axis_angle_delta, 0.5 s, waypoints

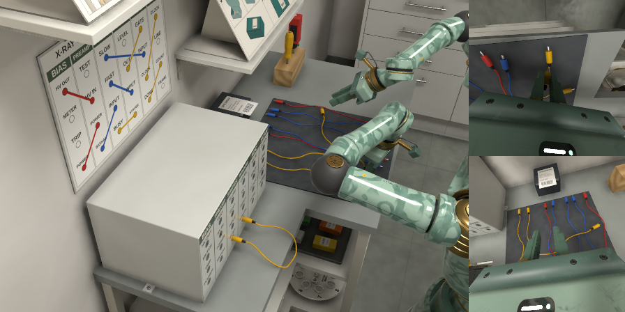R 589 -98 1031, 74 18 -65, 24 -97 0, 26. L 415 3 899, 16 -1 -99, 8 100 1, 12. Base. Camera 118 1131 1891, 43 -63 -65, -83 -56 0

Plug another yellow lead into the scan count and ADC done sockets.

right position: 13.4 11.3 -9.2; rotation: 0.39 -0.87 0.29 0.4
left position: 0.1 0.1 0.0; rotation: 0.00 -0.93 -0.37 0.4; gripper: 0.0
base: 0.0 0.0 0.0
